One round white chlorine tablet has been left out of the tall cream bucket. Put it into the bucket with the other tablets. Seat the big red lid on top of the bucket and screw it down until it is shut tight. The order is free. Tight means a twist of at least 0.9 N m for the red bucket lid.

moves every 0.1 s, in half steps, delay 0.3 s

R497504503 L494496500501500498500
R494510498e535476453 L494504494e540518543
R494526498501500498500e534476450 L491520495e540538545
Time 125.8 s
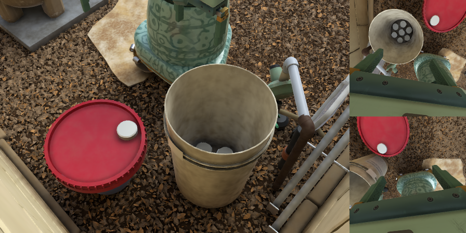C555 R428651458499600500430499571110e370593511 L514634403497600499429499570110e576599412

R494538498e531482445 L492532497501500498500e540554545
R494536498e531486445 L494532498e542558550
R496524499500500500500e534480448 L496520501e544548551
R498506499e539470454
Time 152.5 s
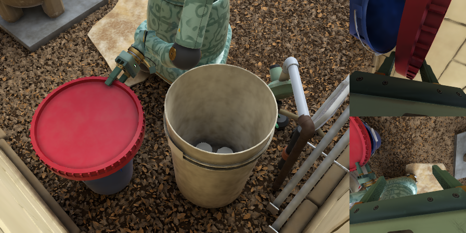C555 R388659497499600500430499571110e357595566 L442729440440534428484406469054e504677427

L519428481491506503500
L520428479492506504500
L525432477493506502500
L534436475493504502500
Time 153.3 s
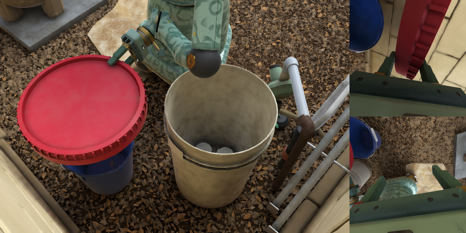C555 R388659497499600500430499571110e357595566 L451698433432530433482405476054e516665410

L572490480495504503500e620438477
L574496481495504503500e622432488
L572502482496504501500e621428499
L573504483496502501500e623424506
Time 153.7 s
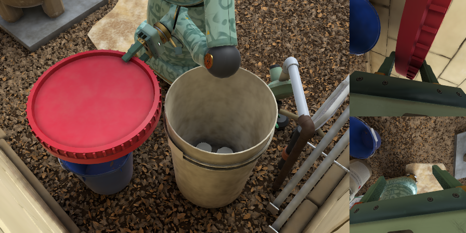C555 R387659497499600500430499571110e357595566 L465690429429529436481404477054e528655402

L573504483496502501500e617422516
L574504481495502503500e612416523
L573502483495502503500e602414530
L575502485496502501500e589416536
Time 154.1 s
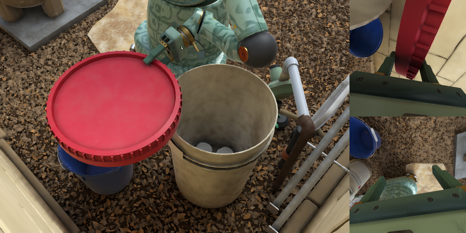C555 R388659497499600500430499571110e357595566 L482690425425529440480404479054e548643401

L576502488496502501500
L576502488495502503500
L574500493495504503500
L573500497496504501500
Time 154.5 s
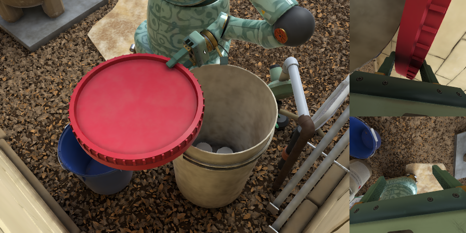C555 R388659497499600500430499571110e357595566 L499690422423529444479404479054e567629406

L574500500496504501500
L573500502495504503500
L571500507495504503500
L570500511497504501500
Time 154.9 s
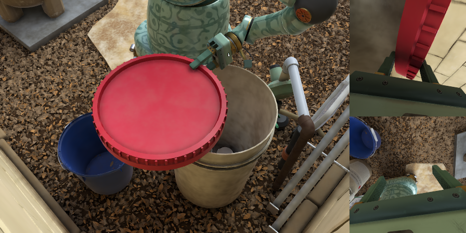C555 R388659497499600500430499571110e357595566 L516691421420529447478404480054e575617411

L567498514497506501500
L566498516496506501500
L566498518496506501500
Re498472457 L564498522497506501500e499538504
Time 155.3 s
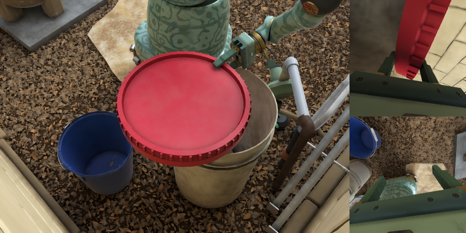C555 R388659497499600500430499571110e357595566 L533691423418528450478404482054e577613413

L557498519497506501500e502542507
L555500519497504501500
L541502516
L525500513497502501500
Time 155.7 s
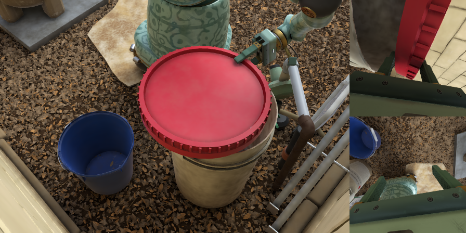C555 R388659497499600500430499571110e358595566 L549691427416528454477404483054e577615413

L512498508
L497500503495502503500
hold
hold
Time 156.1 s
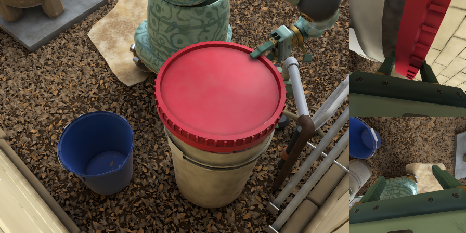C555 R388659497499600500430499571110e357595566 L561691431415529455476404483054e577620414

hold
L485496493
L485498493
L487506489489500501500
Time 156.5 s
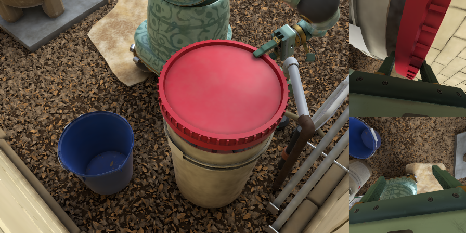C555 R388659497499600500430499571110e357595566 L563692432415529456477404482054e577621415

L489514484
L489518482492500499500
L489518484492500499500
L487520487
L485522493
